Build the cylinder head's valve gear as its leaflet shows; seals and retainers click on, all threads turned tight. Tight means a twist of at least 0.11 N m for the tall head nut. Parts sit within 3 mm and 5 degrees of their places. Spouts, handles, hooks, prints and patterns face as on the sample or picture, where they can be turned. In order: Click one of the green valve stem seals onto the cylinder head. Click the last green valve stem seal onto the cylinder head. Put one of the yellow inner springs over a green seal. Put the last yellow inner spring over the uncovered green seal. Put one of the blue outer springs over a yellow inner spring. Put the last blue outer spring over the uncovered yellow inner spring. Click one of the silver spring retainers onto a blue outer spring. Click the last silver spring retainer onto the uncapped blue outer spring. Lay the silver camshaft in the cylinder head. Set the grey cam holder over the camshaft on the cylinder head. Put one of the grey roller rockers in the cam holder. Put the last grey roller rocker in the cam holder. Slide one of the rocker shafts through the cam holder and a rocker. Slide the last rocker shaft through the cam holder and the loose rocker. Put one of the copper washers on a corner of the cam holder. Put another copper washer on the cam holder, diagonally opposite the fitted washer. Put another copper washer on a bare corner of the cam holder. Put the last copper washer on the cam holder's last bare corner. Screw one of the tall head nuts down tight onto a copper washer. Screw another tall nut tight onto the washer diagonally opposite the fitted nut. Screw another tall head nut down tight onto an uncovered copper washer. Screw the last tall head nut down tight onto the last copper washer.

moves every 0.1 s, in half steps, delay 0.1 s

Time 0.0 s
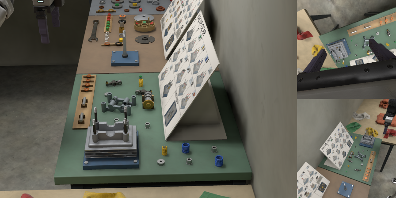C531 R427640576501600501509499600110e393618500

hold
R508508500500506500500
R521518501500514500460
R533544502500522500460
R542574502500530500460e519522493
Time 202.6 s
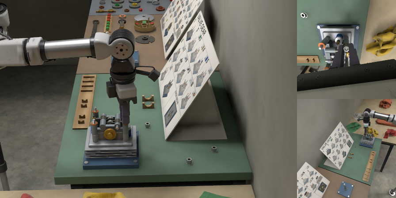C531 R480690538500600500516500401013e391642547

R500500500500608500500
R500500498500610500500
R500500498500610500500
R500500498500610500500
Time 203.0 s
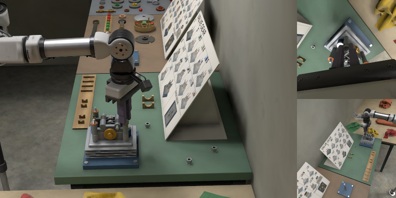C531 R480690538501600500450501413013e391640548

R500500498500610500500
R500500498500610500500
R500500498500610500500e501492504
R500500498500610500500e498500500
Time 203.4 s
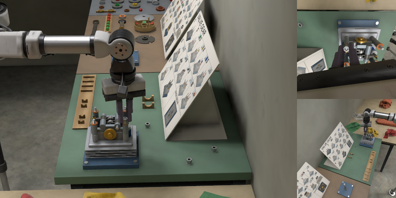C531 R481690538501600501403501475013e391636549

R500500498500610500500e499510496
R498500499500608500500
R498500499500590500500
R498500499500570500500
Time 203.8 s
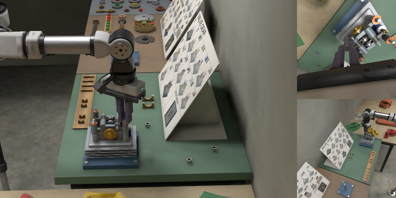C531 R481690538501600501414500551013e391636549

R498500499500560500500
R498500499500556502500
R498500499499536502500
hold
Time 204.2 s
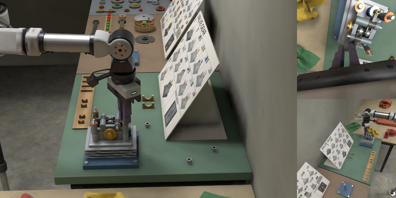C531 R481690538501600501453500588013e391634550

R498500499500504500500
hold
R498500499500502500510
R498500499500502500507
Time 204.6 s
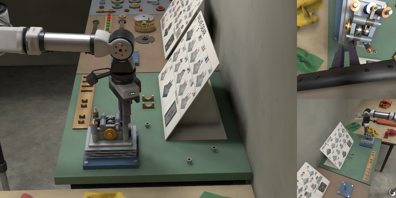C531 R481690538501600500459500591013e391633550

hold
hold
R500496500500496500500
R500476502500484500500
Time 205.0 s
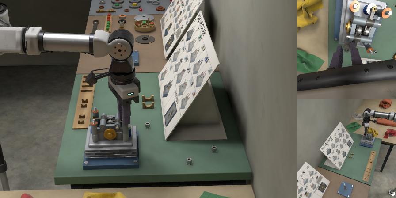C531 R480690537501600500459500591020e390633550

R503450505500466500508
R512430522500436500500
R519430541499410502500
R527466565499396502500
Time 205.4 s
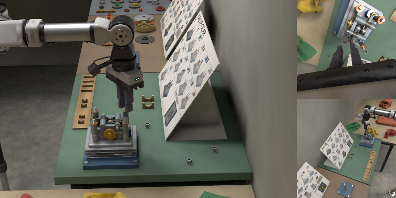C531 R481681539501600501438500578020e392631552

R533508580500394500500e529522501
R533544582500394500500
R530560577500394500500
R526568572500394502500
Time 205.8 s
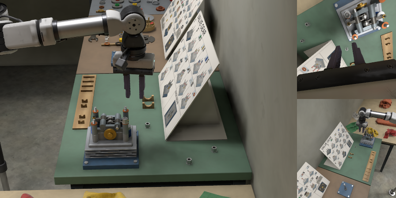C531 R487680554501600500401501514028e397634553

R525574568502394501500
R523582560502394500500
R522586554500394500500
R518588547500394500500
